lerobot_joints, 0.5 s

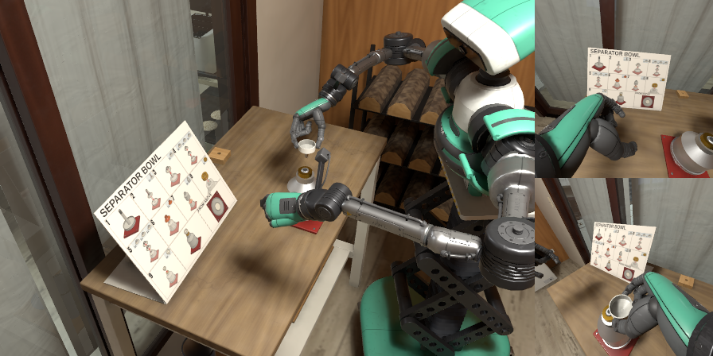R joints 60 66 -60 129 59 -46 81, 460 -71 1025, 0 67 -74, 100 0 -1, 28, tips 14 17 124, 15 75 125, 6 44 66, -10 41 59, -22 41 53. L joints 111 77 -111 112 99 -32 45, 521 207 1036, 1 -64 -77, -100 -2 0, 34, tips 15 -13 125, 15 -80 125, 6 -44 74, -10 -40 66, -21 -39 60. Torso joints 277. Base. Camera 493 1097 1846, 5 -78 -63, -100 -6 -2
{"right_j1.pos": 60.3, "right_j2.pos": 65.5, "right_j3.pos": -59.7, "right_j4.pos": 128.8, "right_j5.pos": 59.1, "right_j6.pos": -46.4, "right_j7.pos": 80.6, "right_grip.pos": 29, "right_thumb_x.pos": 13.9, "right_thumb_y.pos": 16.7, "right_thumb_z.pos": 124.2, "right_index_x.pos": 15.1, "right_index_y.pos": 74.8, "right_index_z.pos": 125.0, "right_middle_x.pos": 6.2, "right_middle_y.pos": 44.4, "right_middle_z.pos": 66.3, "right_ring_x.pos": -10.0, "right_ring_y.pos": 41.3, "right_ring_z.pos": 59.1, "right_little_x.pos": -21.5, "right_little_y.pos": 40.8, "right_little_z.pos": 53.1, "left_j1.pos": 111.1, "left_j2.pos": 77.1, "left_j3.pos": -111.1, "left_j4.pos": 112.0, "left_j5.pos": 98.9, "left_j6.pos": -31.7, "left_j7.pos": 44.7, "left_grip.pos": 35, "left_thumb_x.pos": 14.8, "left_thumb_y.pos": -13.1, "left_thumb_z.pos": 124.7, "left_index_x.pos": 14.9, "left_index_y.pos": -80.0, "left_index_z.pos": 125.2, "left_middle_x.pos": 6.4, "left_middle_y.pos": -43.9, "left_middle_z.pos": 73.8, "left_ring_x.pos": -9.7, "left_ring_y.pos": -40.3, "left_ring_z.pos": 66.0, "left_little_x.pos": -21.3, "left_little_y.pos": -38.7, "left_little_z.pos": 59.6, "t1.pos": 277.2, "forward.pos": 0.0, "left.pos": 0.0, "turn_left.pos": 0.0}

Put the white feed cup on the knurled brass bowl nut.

{"right_j1.pos": 60.1, "right_j2.pos": 57.8, "right_j3.pos": -60.9, "right_j4.pos": 127.5, "right_j5.pos": 51.5, "right_j6.pos": -50.3, "right_j7.pos": 85.6, "right_grip.pos": 13, "right_thumb_x.pos": 14.0, "right_thumb_y.pos": 21.9, "right_thumb_z.pos": 123.5, "right_index_x.pos": 15.6, "right_index_y.pos": 69.3, "right_index_z.pos": 124.3, "right_middle_x.pos": 6.3, "right_middle_y.pos": 44.5, "right_middle_z.pos": 66.3, "right_ring_x.pos": -10.3, "right_ring_y.pos": 40.9, "right_ring_z.pos": 59.1, "right_little_x.pos": -21.0, "right_little_y.pos": 40.4, "right_little_z.pos": 53.4, "left_j1.pos": 111.1, "left_j2.pos": 77.1, "left_j3.pos": -111.1, "left_j4.pos": 112.0, "left_j5.pos": 98.8, "left_j6.pos": -31.7, "left_j7.pos": 44.9, "left_grip.pos": 36, "left_thumb_x.pos": 14.6, "left_thumb_y.pos": -13.1, "left_thumb_z.pos": 124.3, "left_index_x.pos": 14.9, "left_index_y.pos": -80.9, "left_index_z.pos": 125.5, "left_middle_x.pos": 6.4, "left_middle_y.pos": -43.9, "left_middle_z.pos": 73.9, "left_ring_x.pos": -9.8, "left_ring_y.pos": -40.3, "left_ring_z.pos": 65.9, "left_little_x.pos": -20.7, "left_little_y.pos": -38.7, "left_little_z.pos": 58.9, "t1.pos": 277.2, "forward.pos": 0.3, "left.pos": 0.0, "turn_left.pos": 0.0}
